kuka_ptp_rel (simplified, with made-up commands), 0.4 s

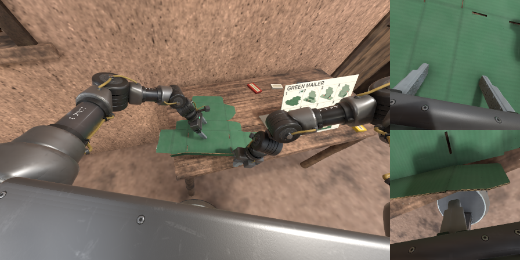R joints 91 29 -125 126 -45 -16 -9, 371 -148 50, -3 26 -97, 10 -96 -26, 0. L joints 78 15 -110 76 -37 7 -114, 571 17 18, 4 -51 -86, -100 -8 0, 95. Torso joints 725. Base. Head 8 55. Camera 119 12 650, 57 8 -82, 14 -99 0

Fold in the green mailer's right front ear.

R: PTP_REL {A1 -1.79, A2 1.78, A3 0.46, A4 -0.50, A5 -2.28, A6 -1.48, A7 -1.94}
L: PTP_REL {A1 0.00, A2 0.09, A3 0.01, A4 0.04, A5 0.02, A6 0.04, A7 -0.04}
L: GRIP(96.0)
